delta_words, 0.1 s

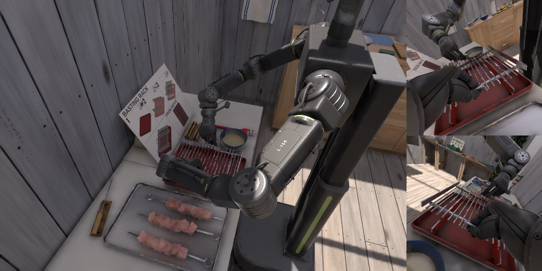R 58 764 779, 28 94 -20, -33 -10 -94, 0, tips 13 39 103, 18 43 106, 4 32 101, -9 36 47, -18 35 43. L 0 762 599, 33 94 -3, -28 7 -96, 0, tips 13 -40 103, 20 -43 105, 4 -38 103, -8 -36 47, -18 -35 43. Base. Camera 858, 1 68 74, 100 -1 0

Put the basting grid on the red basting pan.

R down 8 away 3 tipaway 1 ccw 1 tipleft 1 open 1t503517491i499489495m500498499r500500500l500500500 L right 2 down 9 away 2 tipleft 1t503481490i497510495m500505497r500500500l500500500 B500500500
